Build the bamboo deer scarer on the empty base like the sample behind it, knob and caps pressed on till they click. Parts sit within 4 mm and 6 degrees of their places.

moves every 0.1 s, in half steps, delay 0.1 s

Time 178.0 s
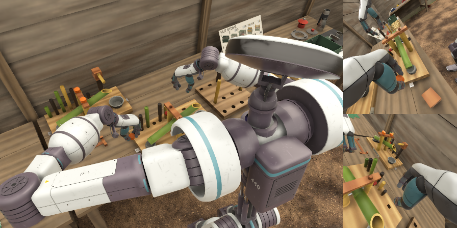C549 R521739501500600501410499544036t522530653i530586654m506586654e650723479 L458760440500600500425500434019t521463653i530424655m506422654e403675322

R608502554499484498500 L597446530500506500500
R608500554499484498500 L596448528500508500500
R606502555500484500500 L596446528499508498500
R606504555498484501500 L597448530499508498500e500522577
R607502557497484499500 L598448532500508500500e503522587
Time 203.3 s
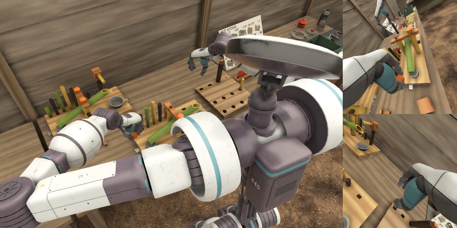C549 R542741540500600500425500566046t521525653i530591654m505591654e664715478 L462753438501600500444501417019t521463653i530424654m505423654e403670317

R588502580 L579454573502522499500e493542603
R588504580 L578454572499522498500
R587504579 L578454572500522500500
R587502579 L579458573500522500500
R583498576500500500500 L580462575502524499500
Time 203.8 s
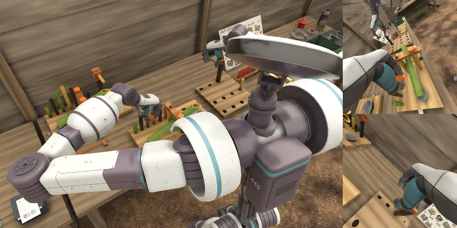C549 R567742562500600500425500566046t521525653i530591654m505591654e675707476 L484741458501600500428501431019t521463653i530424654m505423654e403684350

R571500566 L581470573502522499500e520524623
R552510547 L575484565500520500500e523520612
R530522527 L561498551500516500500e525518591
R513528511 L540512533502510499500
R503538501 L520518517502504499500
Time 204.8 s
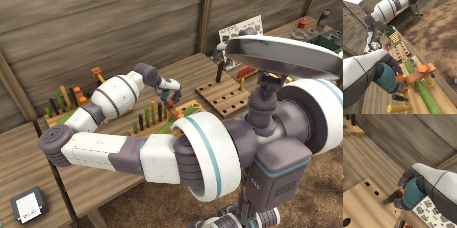C549 R580757575500600500425500566046t521525653i530591654m505591654e676711474 L503738475501600500416501445019t521463653i530424654m505423654e409690376

hold
hold
hold
hold
hold
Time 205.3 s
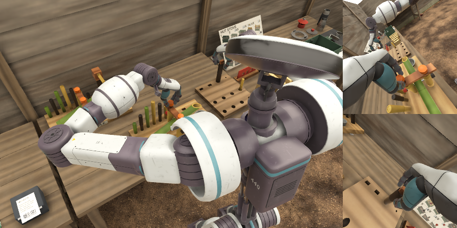C549 R581758575500600500425500566046t521525653i530591654m505591654e676711474 L503738475501600501417501445019t521463653i530424654m505423654e409690376

L499506498498502501500
L500512496
L501516497
L502516499
L500510500
hold
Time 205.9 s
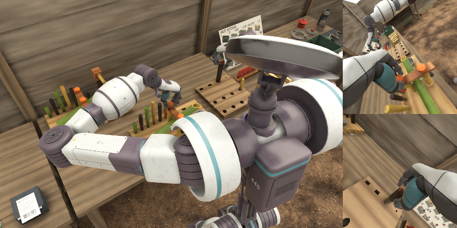C549 R581758575500600500425500566046t521525653i530591654m505591654e676711474 L503741474501600500416501446019t521463653i530424654m505423654e409691376

hold
hold
L500506500
L500514500
hold
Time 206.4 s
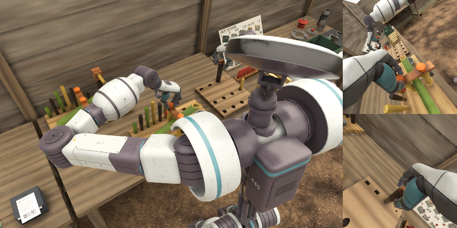C549 R581758575500600500425500566046t521525653i530591654m505591654e676711474 L503742474501600500416501446019t521463653i530424654m505423654e409692375

L500506500
hold
hold
Lt502481495i499512497m501507498
Lt501493498i500504499m500502499
Lt500501500i500500499m500499500
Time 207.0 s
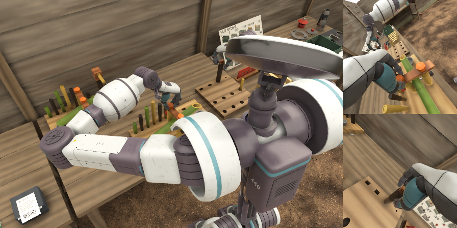C549 R581759575500600500425500566046t521525653i530591654m505591654e676711474 L504743474501600500416501446019t521463653i530424654m505423654e410692375

Li500500499
Lt500501500i500499500m500499500
Lm500499500
Lt500502500i500497500m500497500
Lt500506500i500492500m500492500
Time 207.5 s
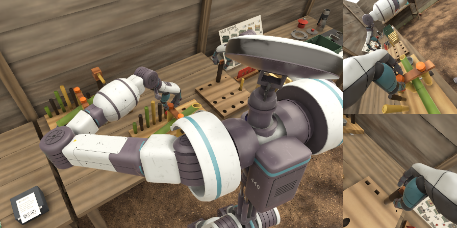C549 R581758575500600500425500566046t521525653i530591654m505591654e676711474 L503743474501600500416501446025t521466653i531421654m505420654e410692375

Lt500510500i499488500m501489500
Lt500511500i499487500m501488500
Lt500511500i500489500m501489500
Li500492500m500492500
hold
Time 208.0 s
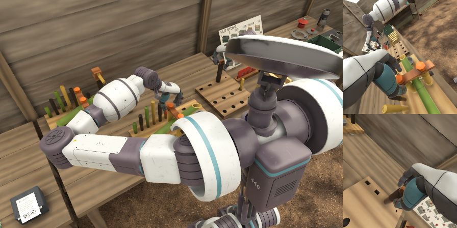C549 R581758575500600500425500566046t521525653i530591654m505591654e676711474 L503743474501600500416501446053t521479653i530405654m506405654e410692375

hold
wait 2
L500498500
L500484500
L498470501
L492466497
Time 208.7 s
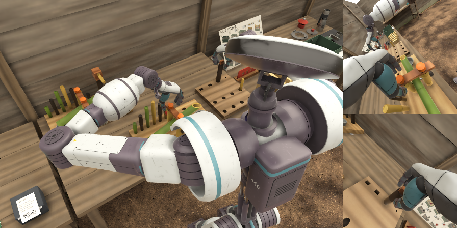C549 R581759575500600500425500566046t521525653i530591654m505591654e676711474 L503741474501600500416501446059t521482653i530402654m506402654e410692375

L481472494
L466484486
L453494484
L459504486
L473508492
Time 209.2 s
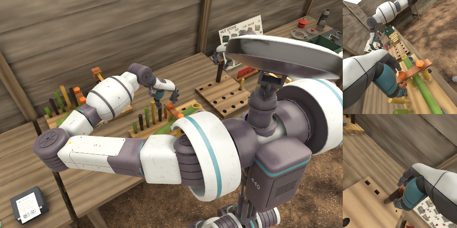C549 R581759575500600500425500566046t521525653i530591654m505591654e676711474 L496737472501600500416501446059t521482653i530402654m506402654e407688370

L486516496
L495520498
L496522497
L496528497e499502498
L495532498i500499501
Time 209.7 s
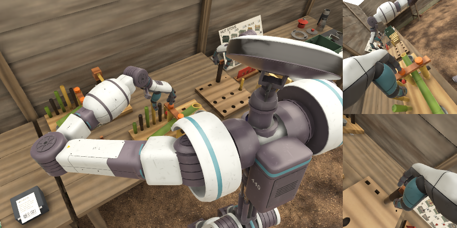C549 R581758575500600500425500566046t521525653i530591654m505591654e676711474 L494738471503600501416503446059t521482653i530402654m506402654e406689367

L495534498
L495534498
hold
Li499500502
hold
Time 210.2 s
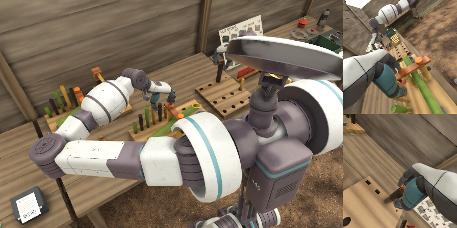C549 R581759574500600500425500566046t521525653i530591654m505591654e676711474 L494739471506600502416506446060t521482653i530401654m506402654e406689365

hold
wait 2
L498524501t500498500i500502500m500502500
L499512503t500495500i500505500m500505500
L501502502
L502494504t500496500m500505500
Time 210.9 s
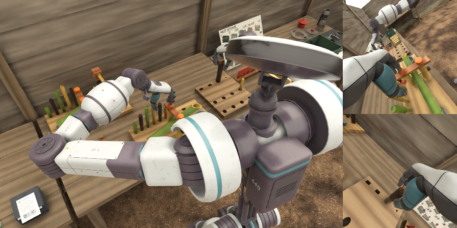C549 R581759575500600500425500566046t521525653i530591654m505591654e676711474 L494738471505600501416505446055t521479653i530403654m506405654e406688366

L509490504t500496500i500505500m500504500
L519488506t500501500i500501500m500499500
L538492512t500494500i500504500m500501500
L550500517t500499500i500501500
L542516516t500497500i500502500m500501500
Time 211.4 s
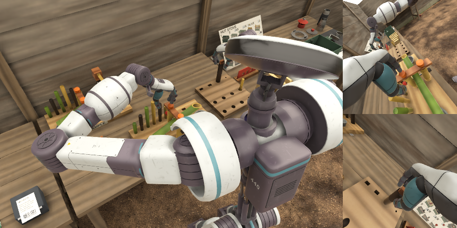C549 R580758575500600500425500566046t521525653i530591654m505591654e676711474 L497736472501600500416501446048t521476653i530408655m506408654e407688370

L526528511t501489498i500508499m500505499
L511536503t500501500i500501500m500501500
L504534498t500502500
L498522496m500498501
hold
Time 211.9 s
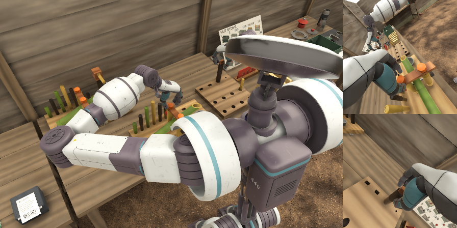C549 R581758575500600500425500566046t521525653i530591654m505591654e676711474 L503742475501600500416501446040t522472653i530412654m506411654e410692376

hold
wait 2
L500502500
hold
L500504500
hold
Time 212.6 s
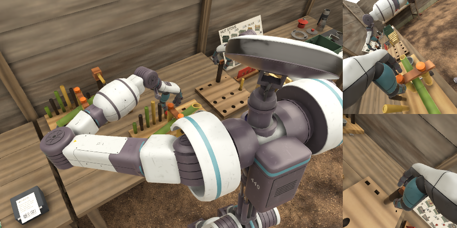C549 R581758575500600500425500566046t521525653i530591654m505591654e676711474 L503743474501600500416501446043t521474653i530410655m506410655e410693375

hold
hold
Lt500498500i500501500m500502500
Lt500495500i500505500m500505500
Lm500505500
Lt500496500i500505500m500505500
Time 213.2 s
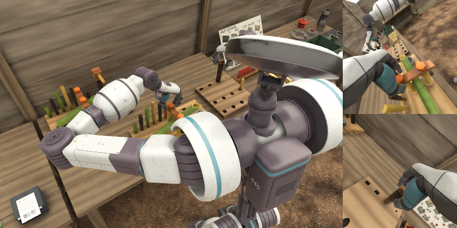C549 R581758575500600500425500566046t521525653i530591654m505591654e676711474 L503743474501600500416501446035t522470653i530414655m506414655e410693375

Lt500497500i500505500m500505500
Lt500497500i500505500m500505500
Lt500497500i500505500m500505500
Lt500497500i500505500m500505500
Lt500496500i500505500m500505500
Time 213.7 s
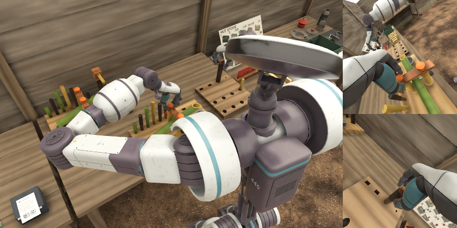C549 R581758575500600500425500566046t521525653i530591654m505591654e676711474 L503743474501600500416501446024t522466653i530421655m506421655e410693375

Lt500501500i500502500m500501500
Lt500492498i500505498m500503498
Lt501482495i500511496m500505497
L500500500t502474492i500515495m501508497
L500498500
L500496500t501482495i499511497m501507498
